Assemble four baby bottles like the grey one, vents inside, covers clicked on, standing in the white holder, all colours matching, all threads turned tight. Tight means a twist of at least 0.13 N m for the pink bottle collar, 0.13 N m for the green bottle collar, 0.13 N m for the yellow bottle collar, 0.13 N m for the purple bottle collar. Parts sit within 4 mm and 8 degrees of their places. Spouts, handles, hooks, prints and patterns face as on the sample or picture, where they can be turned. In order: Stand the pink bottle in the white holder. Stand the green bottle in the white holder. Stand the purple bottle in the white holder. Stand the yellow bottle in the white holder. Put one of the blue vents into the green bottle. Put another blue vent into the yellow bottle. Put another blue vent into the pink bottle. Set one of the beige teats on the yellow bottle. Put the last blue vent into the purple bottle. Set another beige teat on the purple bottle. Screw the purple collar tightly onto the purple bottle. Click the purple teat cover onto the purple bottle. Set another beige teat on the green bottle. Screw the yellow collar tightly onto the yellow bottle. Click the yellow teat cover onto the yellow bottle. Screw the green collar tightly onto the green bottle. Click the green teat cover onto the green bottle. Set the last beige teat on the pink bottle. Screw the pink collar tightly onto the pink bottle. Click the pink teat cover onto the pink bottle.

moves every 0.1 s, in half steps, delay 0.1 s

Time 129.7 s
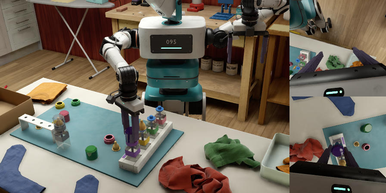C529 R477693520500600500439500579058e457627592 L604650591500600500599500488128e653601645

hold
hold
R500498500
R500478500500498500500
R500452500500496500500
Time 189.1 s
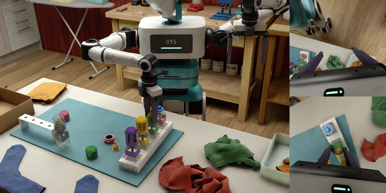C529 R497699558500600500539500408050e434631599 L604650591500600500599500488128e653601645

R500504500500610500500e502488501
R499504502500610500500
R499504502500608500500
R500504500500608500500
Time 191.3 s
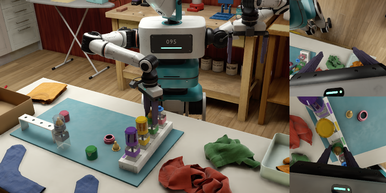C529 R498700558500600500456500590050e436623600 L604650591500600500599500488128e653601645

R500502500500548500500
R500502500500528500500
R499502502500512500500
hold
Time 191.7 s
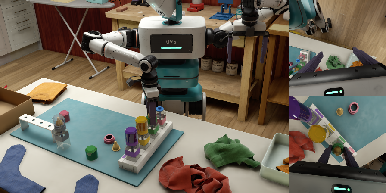C529 R497700558500600500481500598050e436622600 L604650591500600500599500488128e653601645

hold
R500500500502504501514
hold
hold
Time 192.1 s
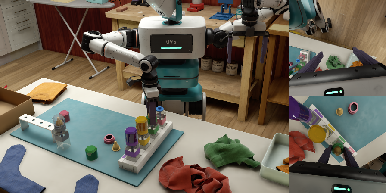C529 R498700558500600500481500598049e436622600 L604650591500600500599500488128e653601645

hold
hold
R500500500
R500488500500500500500
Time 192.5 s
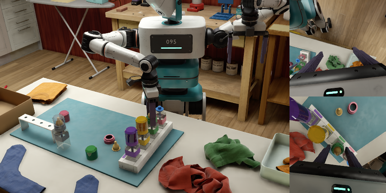C529 R497700558500600500483500598063e436622600 L604650591500600500599500488128e653601645

R500464500500498500500
R494436498500494500500
R487418494500492500500
R472422489500492500500
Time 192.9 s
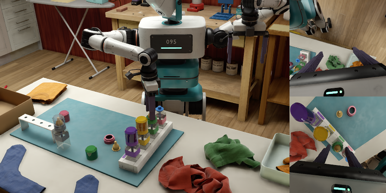C529 R496690558500600500480500598063e436619601 L604650591500600500599500488128e653601645

R455442485500492500500
R435466477500492500500
R414484467500492500500
R404498464500492500500
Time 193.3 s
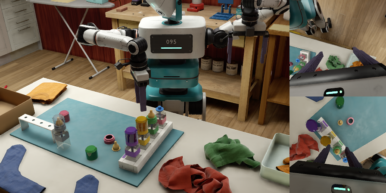C529 R482679552500600500473500596063e429616606 L604650591500600500599500488128e653601645

R403514465500490500500
R407528467500490500500
R407538467500492503500
R410542466499492502500
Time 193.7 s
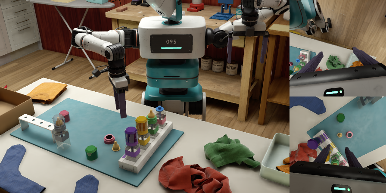C529 R464683546501600500467500594063e423619608 L604650591500600500599500488128e653601645

R410544466499490502500
R411548468499490502500e487524502
R414552470500490500500e492524501
R424560471499490502500
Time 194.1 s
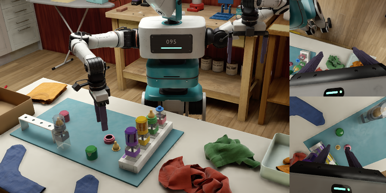C529 R444693539500600500460500592063e419625609 L604650591500600500599500488128e653601645

R439574476499492502500
R461576484499492502500
R480566493499494502500
R493544496499496502500
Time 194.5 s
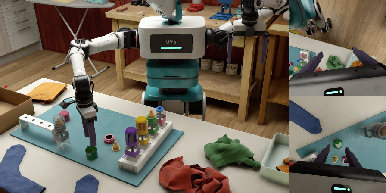C529 R433709535500600501454500589063e419633608 L604650591500600500599500488128e653601645

R498520499
hold
hold
R500498500
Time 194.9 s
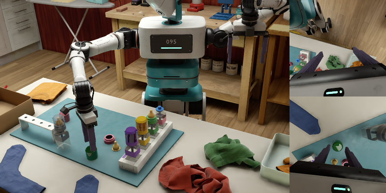C529 R432713534500600500453500588063e419636608 L604650591500600500599500488128e653601645

hold
R500504500
R500528500
R500552500
R500556500
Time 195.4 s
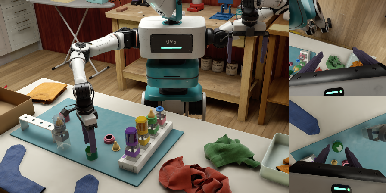C529 R432717534500600500453500589063e419637607 L604650591500600500599500488128e653601645

R500544500
R500524500
R500508500
hold
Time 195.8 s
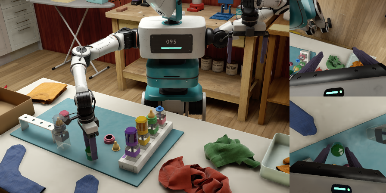C529 R432725534500600500453500588063e420642607 L604650591500600500599500488128e653601645

R500500500498500499482
hold
hold
hold
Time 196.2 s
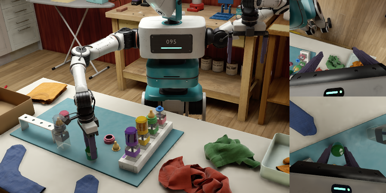C529 R432725534500600499453501589050e419642607 L604650591500600500599500488128e653601645

hold
hold
R503474500502494501500
R509446502502488501500
R525424508500480500500
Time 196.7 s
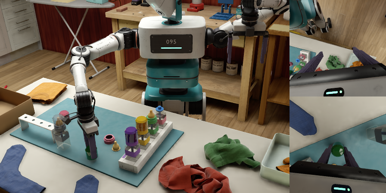C529 R432723534500600500452500588049e419641607 L604650591500600500599500488128e653601645

R539414516500474500500
R555418522501470498500
R570428527501470498500
R578436529501470498500e508462499
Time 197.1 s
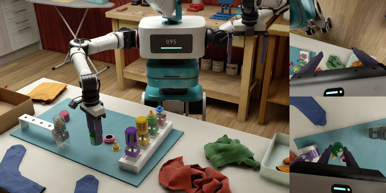C529 R441705537500600499436500577049e418632609 L604650591500600500599500488128e653601645

R583438530501472498500e514458499
R583438530500472500500e518464495
R583440530502470501500
R584442528501470498500
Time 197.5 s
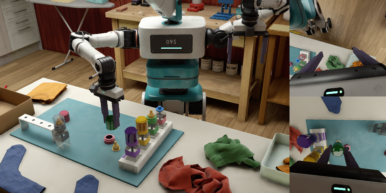C529 R460689545499600499419500559049e422622608 L604650591500600500599500488128e653601645

R583446530501470498500
R577458530501474498500
R574474528501476498500
R580494527500476500500
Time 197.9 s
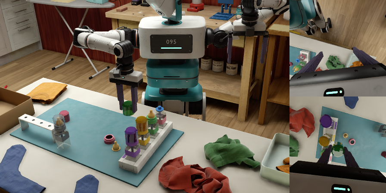C529 R476680550500600500409500542049e426618607 L604650591500600500599500488128e653601645

R587508531500474500500
R577512527500476500500
R557510520501482498500
R530506511
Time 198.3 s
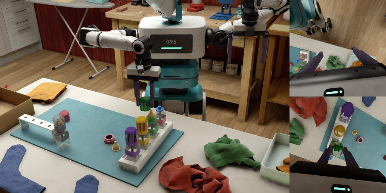C529 R493680557499600500403499525049e434617602 L604650591500600500599500488128e653601645

hold
hold
hold
R500524500500500500492
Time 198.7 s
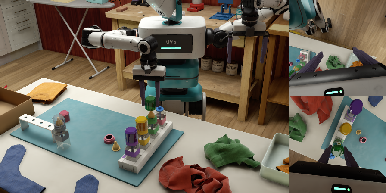C529 R497681558500600500402500521049e436617601 L604650591500600500599500488128e653601645

R500544500
R498544499
R500534497
R500524500
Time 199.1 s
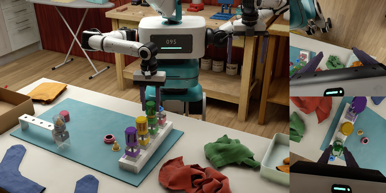C529 R497688558500600500402500521049e435621600 L604650591500600500599500488128e653601645

R500516500
R500512500
R500512500
R500514500
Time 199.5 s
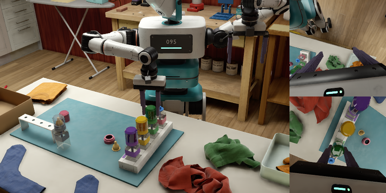C529 R497692558500600500402500521050e435623600 L604650591500600500599500488128e653601645

R500516500
R499524502
R499534502
R499536502
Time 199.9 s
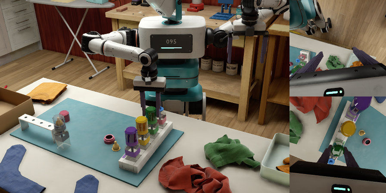C529 R498693558500600499402500521050e435623600 L604650592500600500599500488128e653601645

R498532499
R498520499e500500500
R499506502
R500496500
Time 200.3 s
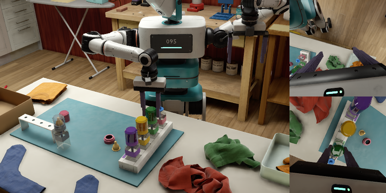C529 R497693558500600500402500521050e435622600 L604650592500600500599500488128e653601645

R500490500
hold
hold
hold
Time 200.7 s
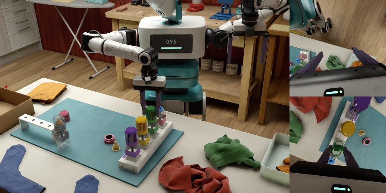C529 R497692558500600500402500521050e435622600 L604650591500600500599500488128e653601645

R500504500
R500508500500500500514
R500508500
hold
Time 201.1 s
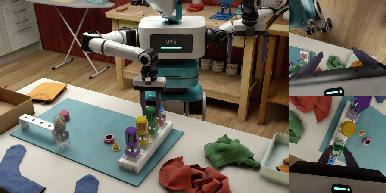C529 R498693558500600500402500521050e435622600 L604650591500600500599500488128e653601645

hold
hold
hold
R500496500500498500500
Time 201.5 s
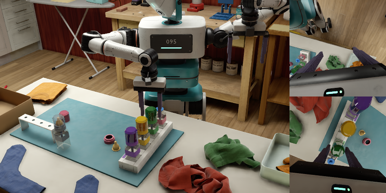C529 R497693558500600500402500521064e435622600 L604650591500600500599500488128e653601645

R500472500500492500500
R497444500500484500500
R493426499500476500500
R486422495500474500482
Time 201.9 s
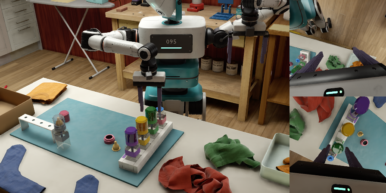C529 R497685558500600500401500512064e435620601 L604650591500600500599500488128e653601645

R468450491500478500500
R451484486500480500500
R431518479500474500500
R415542476500470500500
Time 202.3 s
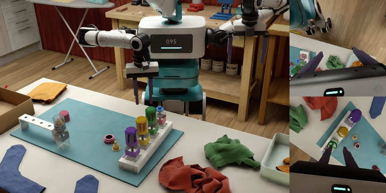C529 R489677555500600500400500494046e432617603 L604650591500600500599500488128e653601645

R408556475500468500500
R409560476500466500500
R415566476499466502500
R423574478499466502500
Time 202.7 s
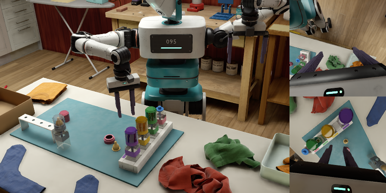C529 R469689550501600500405501470046e422625607 L604650591500600500599500488128e653601645

R441586483500466500500
R460594489500468500500e488534505
R478584494499472502500e494532500
R493562499499480502500e497524500
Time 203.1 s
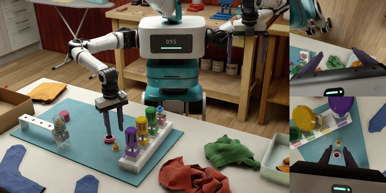C529 R457708547500600501415501447046e417634610 L604650591500600500599500488128e653601645

R500534500499490502500e499512502
R501510498500496500500
hold
R500498500
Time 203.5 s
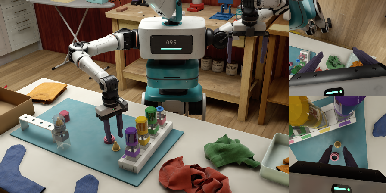C529 R457714547500600500419500441046e417637609 L604650591500600500599500488128e653601645

R500504500
R500528500
R500554500
R500558500
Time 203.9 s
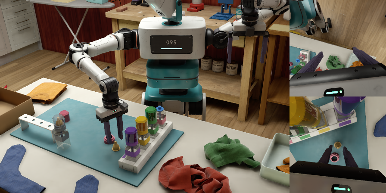C529 R457718547500600500419500441046e417638609 L604650591500600500599500488128e653601645

R500546500
R500524500
hold
hold
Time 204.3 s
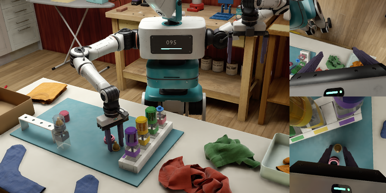C529 R457727547500600500419500441046e418643608 L604650591500600500599500488128e653601645

R500500500500500500479
hold
hold
hold
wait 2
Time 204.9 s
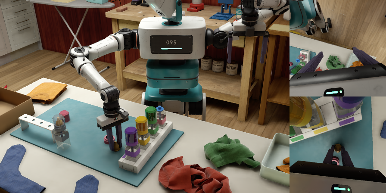C529 R457727547500600500419500441028e418643608 L604650591500600500599500488128e653601645

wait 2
R503476503500496500500
R505450507500490500500
R515430519500480500500
R525422535500474500500
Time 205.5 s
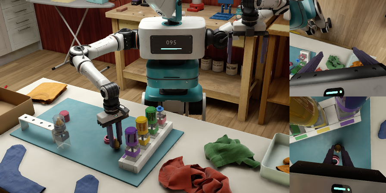C529 R458719548500600500422500437028e416639610 L604650591500600500599500488128e653601645

R537426549500472500500
R548438558500470500500
R556448560502470501500
R564452561503470500500
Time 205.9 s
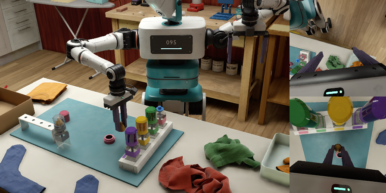C529 R465706557500600499436499423028e414633613 L604650591500600500599500488128e653601645

R570454556503470500500e519470487
R574456549503470500500
R581458541501470498500
R587464534501470498500
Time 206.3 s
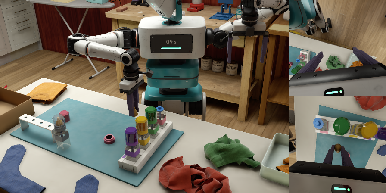C529 R480695569499600500455499410028e418627610 L604650591500600500599500488128e653601645

R590474528500472500500
R589484522500472500500
R575494515501476498500
R556500509501484498500
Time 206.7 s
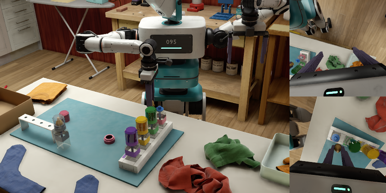C529 R500689576499600500476499403028e430623603 L604650591500600500599500488128e653601645

R530502505500492497500
hold
hold
hold
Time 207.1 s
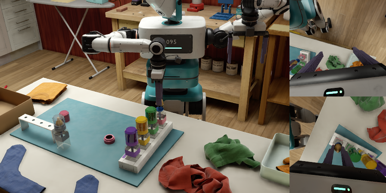C529 R507689577500600500484500401028e435623600 L604650591500600500599500488128e653601645

R498516499
R498530499
R498530499e501504498
R500522500e501502498
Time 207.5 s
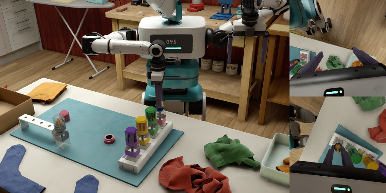C529 R507692577500600500484500401028e435625599 L604650591500600500599500488128e653601645

R500510500
R500504500
hold
hold
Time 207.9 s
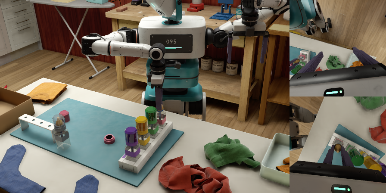C529 R507695577500600500484500401028e435625599 L604650591500600500599500488128e653601645

R500502500500500500513
hold
hold
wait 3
R500484500500496500500
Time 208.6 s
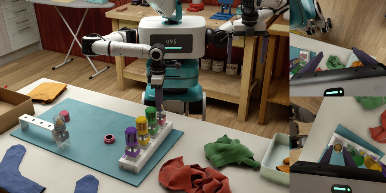C529 R507695577500600500484500401041e435626599 L604650591500600500599500488128e653601645

R498458499500488500500
R491438498500480500523
R480430496500476500500
R461444490500476500500
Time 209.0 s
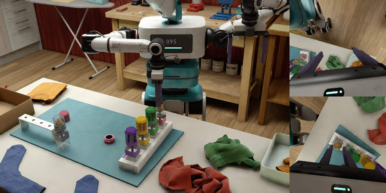C529 R506688577500600500492500400041e435622600 L604650591500600500599500488128e653601645

R439474484502476501500
R421500478502474501500
R408512475500470500500
R403522477500466500500
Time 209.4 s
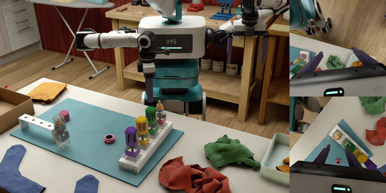C529 R494680573500600500512500401064e426622605 L604650591500600500599500488128e653601645

R403538477499466502500
R406552476499466502500e449532540
R408558475500464500500e454532540
R411560478500464500500e464530535
